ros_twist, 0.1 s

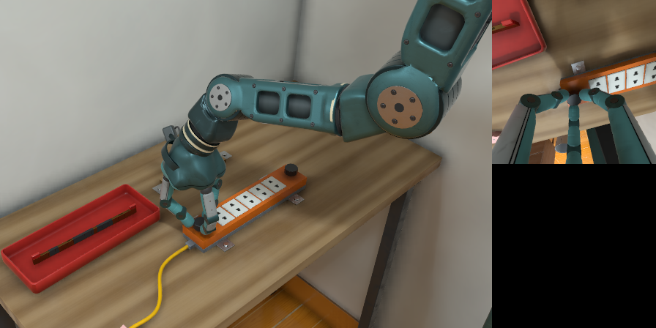R 398 113 49, -8 -7 -99, -68 -72 10, 21, tips 0 -18 152, 16 9 153, -16 9 153. Base. Camera -174 577 733, 57 -56 -61, -67 -74 5

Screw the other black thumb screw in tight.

twist: {linear: {x: -0.001, y: -0.001, z: 0.065}, angular: {x: 0.01, y: 0.01, z: 0.11}}
gripper: {position: 0.022}
thumb: {thumb_x: 0.000, thumb_y: -0.011, thumb_z: 0.011}
index: {index_x: 0.000, index_y: 0.000, index_z: 0.000}
middle: {middle_x: 0.000, middle_y: 0.000, middle_z: 0.000}
cmd_vel: {linear: {x: 0.000, y: 0.000}, angular: {z: 0.00}}
